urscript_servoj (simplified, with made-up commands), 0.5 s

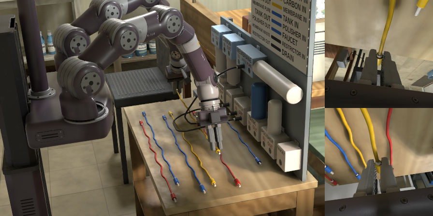R joints -24 57 17 79 -34 42 143, 473 -94 75, 1 -41 -91, 100 0 1, 12. L joints 20 61 5 91 -61 25 126, 474 433 77, 2 41 -91, -100 1 -1, 12. Torso joints 765. Base. Camera 7 -1563 903, 18 90 -40, 97 -22 -6
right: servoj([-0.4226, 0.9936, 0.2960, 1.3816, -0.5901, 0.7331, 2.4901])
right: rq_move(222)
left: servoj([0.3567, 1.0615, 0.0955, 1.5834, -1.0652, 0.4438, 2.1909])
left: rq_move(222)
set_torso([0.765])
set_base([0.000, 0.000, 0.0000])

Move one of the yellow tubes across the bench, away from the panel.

right: servoj([-0.5183, 0.8514, 0.4448, 1.7277, -0.8471, 0.4896, 2.9133])
right: rq_move(255)
left: servoj([0.4412, 0.8229, 0.4737, 1.7839, -1.9000, 0.3962, 3.0108])
left: rq_move(255)
set_torso([0.762])
set_base([0.000, 0.000, -0.0001])
